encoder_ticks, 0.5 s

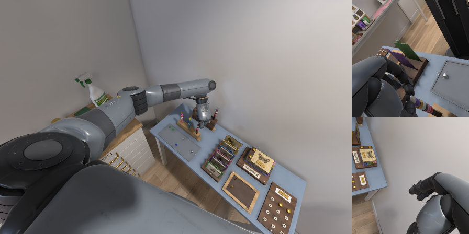R joints 62 138 -79 68 -43 86 112, 254 -681 1362, -26 -12 -96, 93 24 -28, 96, tips 17 -13 122, 29 106 123, 6 107 125, -18 107 121. L joints 61 27 -63 63 104 -87 -100, 547 48 957, 1 -1 -100, 77 64 0, 2, tips 17 -32 107, 25 -56 109, 6 -45 63, -13 -42 57. Torso joints 813. Base. Head 22 53. Camera 119 28 1559, 56 22 -80, 37 -93 0
2750,3620,1149,2821,1560,3028,3323,96,17,-13,122,29,106,123,6,107,125,-18,107,121,2738,2353,1334,2764,3226,1063,908,2,17,-32,107,25,-56,109,6,-45,63,-13,-42,57,813,0,0,2048,2297,2649

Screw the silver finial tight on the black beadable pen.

2750,3620,1149,2821,1560,3028,3323,96,17,-13,122,29,106,124,6,107,125,-18,107,121,2718,2380,1348,2800,3222,1111,990,5,17,-30,107,25,-58,109,6,-45,63,-13,-42,57,813,0,0,2048,2296,2649
